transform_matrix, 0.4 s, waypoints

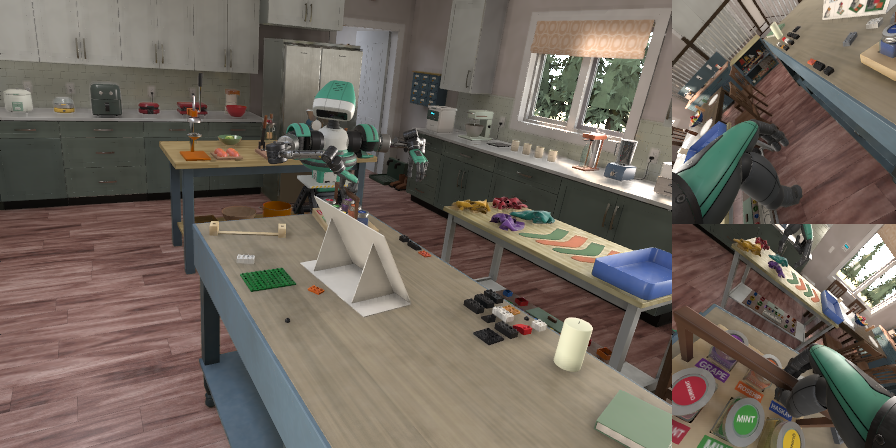R 550 -154 148, 0 0 -100, 12 99 0, 0, tips 15 40 122, 20 53 124, 6 47 121, -10 44 55, -22 42 51. L 441 276 193, -1 0 -100, -100 0 1, 61, tips 15 -9 124, 24 -84 125, 6 -85 125, -10 -40 66, -22 -39 59. Base. Camera 2387 -1125 770, -84 42 -34, 42 90 8
right matrix: -0.992 0.125 -0.002 0.550 0.125 0.992 0.000 -0.154 0.002 -0.001 -1.000 0.148; gripper: 0.000; thumb: 0.015 0.040 0.122; index: 0.020 0.053 0.124; middle: 0.006 0.047 0.121; ring: -0.010 0.044 0.055; little: -0.022 0.042 0.051
left matrix: -0.001 -1.000 -0.008 0.441 -1.000 0.001 0.001 0.276 -0.001 0.008 -1.000 0.193; gripper: 0.061; thumb: 0.015 -0.009 0.124; index: 0.024 -0.084 0.125; middle: 0.006 -0.085 0.125; ring: -0.010 -0.040 0.066; little: -0.022 -0.039 0.059
base: 0.000 0.000 0.000

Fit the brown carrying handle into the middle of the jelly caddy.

right matrix: -0.991 0.130 -0.027 0.547 0.130 0.991 0.001 -0.154 0.026 -0.003 -1.000 0.138; gripper: 0.001; thumb: 0.019 0.071 0.106; index: 0.019 0.037 0.116; middle: 0.005 0.040 0.116; ring: -0.011 0.043 0.055; little: -0.021 0.041 0.051
left matrix: -0.001 -1.000 -0.008 0.439 -1.000 0.001 0.001 0.276 -0.001 0.008 -1.000 0.193; thumb: 0.015 -0.008 0.124; ring: -0.010 -0.040 0.065; little: -0.022 -0.040 0.059
